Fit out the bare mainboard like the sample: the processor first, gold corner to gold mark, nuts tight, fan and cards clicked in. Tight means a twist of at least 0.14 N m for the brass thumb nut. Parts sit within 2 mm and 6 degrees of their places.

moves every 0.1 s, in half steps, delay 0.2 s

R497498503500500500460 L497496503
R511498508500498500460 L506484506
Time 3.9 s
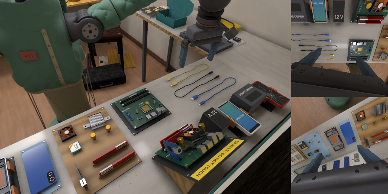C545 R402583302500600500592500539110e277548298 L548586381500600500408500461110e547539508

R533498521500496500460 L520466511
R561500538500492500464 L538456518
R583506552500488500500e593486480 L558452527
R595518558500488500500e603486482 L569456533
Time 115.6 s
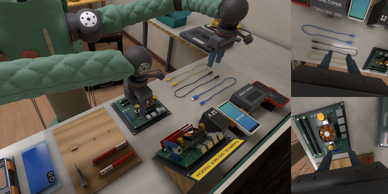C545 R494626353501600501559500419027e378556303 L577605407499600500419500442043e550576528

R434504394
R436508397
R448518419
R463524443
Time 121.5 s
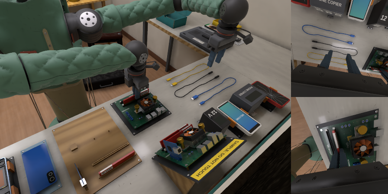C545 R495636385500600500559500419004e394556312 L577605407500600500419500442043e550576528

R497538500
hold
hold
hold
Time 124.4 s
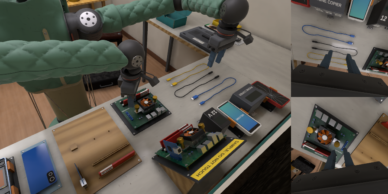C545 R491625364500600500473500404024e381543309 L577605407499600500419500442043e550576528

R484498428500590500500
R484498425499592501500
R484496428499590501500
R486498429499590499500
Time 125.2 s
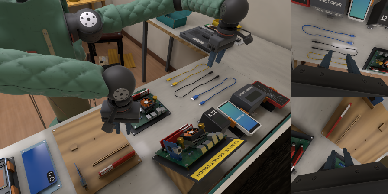C545 R485625331500600500401500512024e367532308 L577605407499600500419500442043e549576528

R486504432499588501500
R486510438500582500500
R490526462499550499500
R494540486
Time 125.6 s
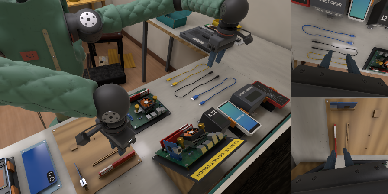C545 R483627315499600500430499572024e364526310 L577605407499600500419500442043e549576528

R497528500
R497508503500500500500
hold
hold
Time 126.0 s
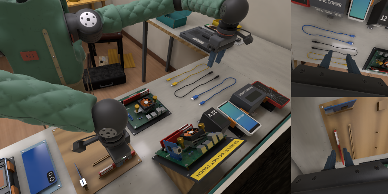C545 R482633311500600500441500581024e365527310 L577605407499600500419500442043e549576528

R499510501500498500500
R499524501
R499528501
R499524501
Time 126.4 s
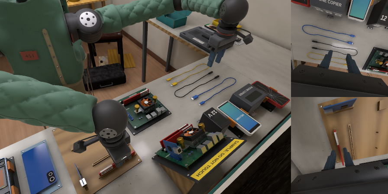C545 R482635312499600500441500581024e365528309 L577605407500600500419500442043e549576528

R497516503
R496508501
hold
hold
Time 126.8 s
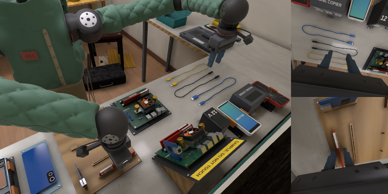C545 R482640312499600500441500581024e367531309 L577605407499600500419500442043e549576528

R499496501500500500476
hold
hold
hold
hold
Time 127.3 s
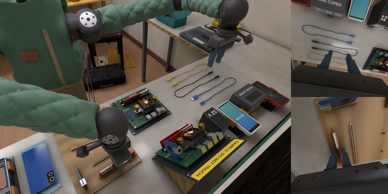C545 R482640312499600500441500581005e367531309 L577605407499600500419500442043e549576528

hold
R497456500
R497416506500494500500
R500420534500462500500
R504450564500428500500
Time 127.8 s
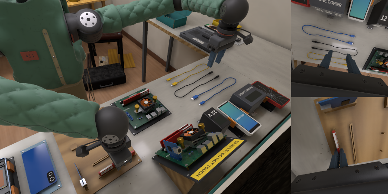C545 R482637312499600500441500581004e366530309 L577605407499600500419500442043e549576528

R509472576500412500500
R510484578500408500500
R509490579500408500500
R507490581501406499500
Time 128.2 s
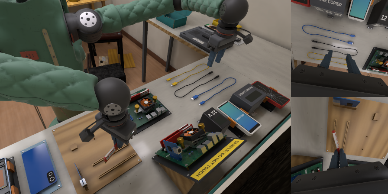C545 R484625323499600499411500546004e364527310 L577605408499600500419500441043e549576528

R506492582501408499500e534530497
R506496582500408500500
R509494579500410500500
R507496578501410501500
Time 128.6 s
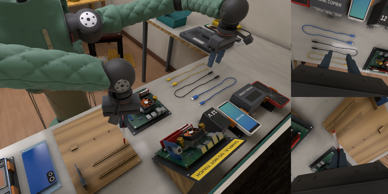C545 R486624341500600500403500477004e368532308 L577605407499600500419500442043e549576528

R509498579500408500500
R507498581501408499500
R506498582501408499500
R507498581500408500500e550534513
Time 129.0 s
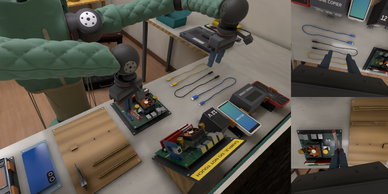C545 R488623358500600499440499420004e375538308 L577605407499600500419500442043e549576528

R509500582500406500500e554532517
R507502581500408500500
R507508575500414500500
R506518568500420500500
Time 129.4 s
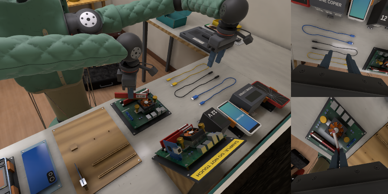C545 R490624376500600500508500400004e384544311 L577605407499600500419500442043e550576528

R501530541501450499500
R497538514
R496526501
R497508500
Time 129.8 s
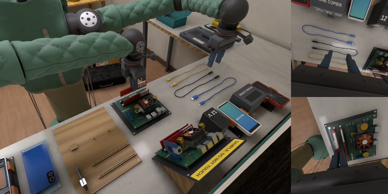C545 R492628389500600500558500419004e392552313 L577605407499600500419500442043e550576528

R497500503
hold
R499498501
hold
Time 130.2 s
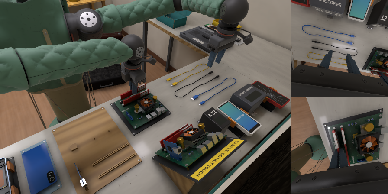C545 R491632390501600500559500419004e393554313 L577605407499600500419500442043e550576528

hold
hold
R496500501
R497504500
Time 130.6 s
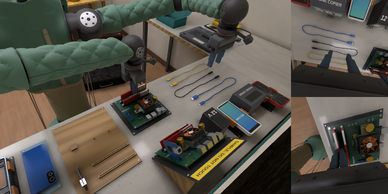C545 R492632390501600500559500419004e393554313 L577605407499600500419500442043e550576528

R497506500
R497506500
R497508500
R497512500
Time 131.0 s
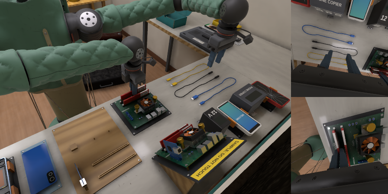C545 R491634389501600500559500419004e393555312 L577605407499600500419500442043e550576528

R496518501
R496524501
R497532500
R497534500
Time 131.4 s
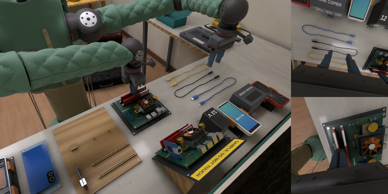C545 R491636389501600500559499419004e393556312 L577605407500600500419500442043e550576528

R497536500
hold
hold
hold
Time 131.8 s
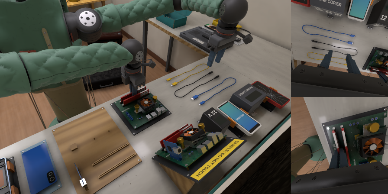C545 R491636389501600500559499419004e394556312 L577605407500600500419500442043e550576528

R497524500
R497512500
R497502500
R497494500499500501500
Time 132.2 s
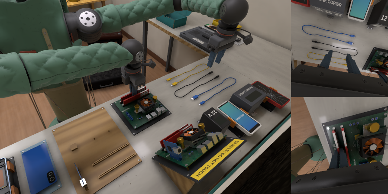C545 R491636389501600501559500419004e394557312 L577605407499600500419500442043e550576527

hold
hold
hold
hold
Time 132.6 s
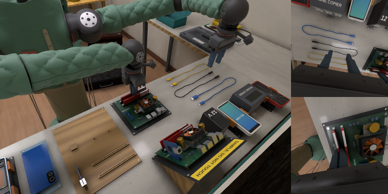C545 R491636389500600501559501419004e394557312 L577605407499600500419500442043e550576528

R497494500499500501510
hold
hold
hold
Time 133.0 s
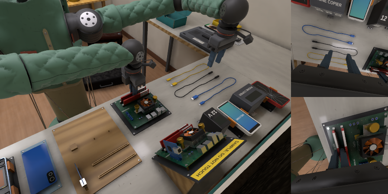C545 R491636389500600501559500419014e394556312 L577605407499600500419500442043e550576528

hold
hold
hold
R496458501
R494424494499504499500
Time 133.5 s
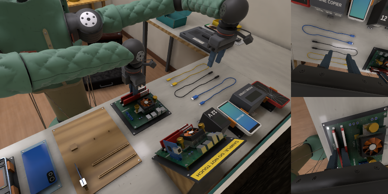C545 R491636389500600500559500419014e394556312 L577605407499600500419500442043e550576528

R480430460499522499500e465464490
R465458422500540500510e442474473
R456476400503550500500e431486465
R456486397500552500500
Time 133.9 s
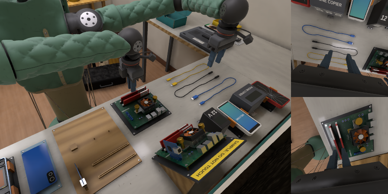C545 R489624383500600500549499413014e389549311 L577605408499600500419500442043e550576528

R456492400500552500500
R455492398500552500500
R453494397499554501500
R455494395499554501500
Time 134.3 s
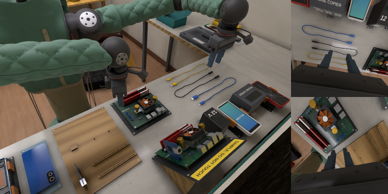C545 R480622360501600501512501401024e371545303 L577605407499600500419500442043e550576528

R455496395500552500500
R455496398500552500500
R453498397499552501500e445496487
R455498395497552500500e448496490
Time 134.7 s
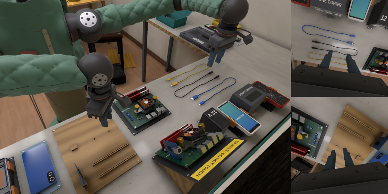C545 R470621337500600500471501404024e354544297 L577605407499600500419500442043e549576528

R456496400499552499500e451502490
R455498398500554500500e453506490
R459500408500546500500e467506493
R466508424500538500500
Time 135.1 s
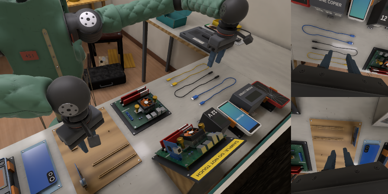C545 R461621314500600500435500424024e339543294 L577605407499600500419500442043e549576528

R480524458500522500500
R493540487499508501500
R499528501
hold
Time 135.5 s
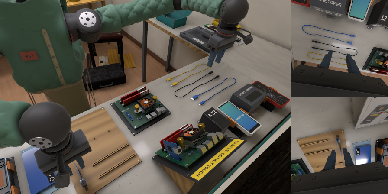C545 R455625300500600501419500441024e331544293 L577605407499600500419500441043e549576528

hold
hold
R497508500
R497520500
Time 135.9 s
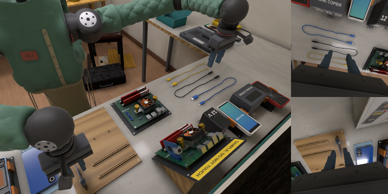C545 R455628300500600500419500441024e331546292 L577605407499600500419500442043e549576528

R499526501
R497522503
R497516503
R496508501
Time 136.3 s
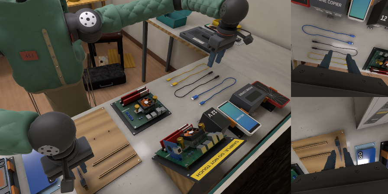C545 R455633300500600500419500441024e332548292 L577605407499600500419500442043e549576528

hold
hold
R499496501499500499476
hold
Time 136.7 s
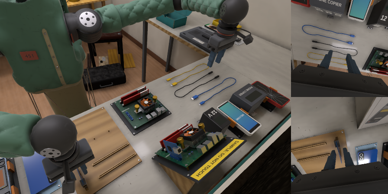C545 R455635300500600500419500441024e332549291 L577605407499600500419500442043e549576528

hold
hold
hold
hold
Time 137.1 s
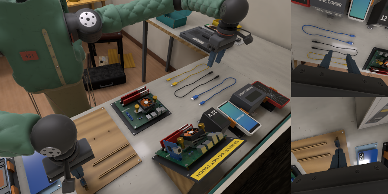C545 R455635300500600499419500441000e332549291 L577605407499600500419500442043e549576528

R497466500
R501440507
R520448542500500500500e534474514
R540474579
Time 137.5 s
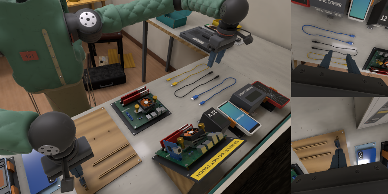C545 R455630300500600499419500441000e332548292 L577605407499600500419500442043e549576528

R552486598
R555494600
R552496600
R550496600
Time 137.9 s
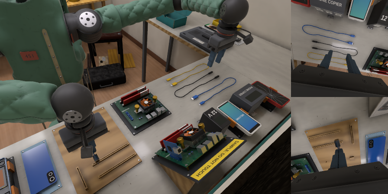C545 R465625318500600499419500441000e341542295 L577605407499600500419500441043e549576528

R550496603e589492530
R551496602e591492534
R554498602e592498535
R552500598e589504535
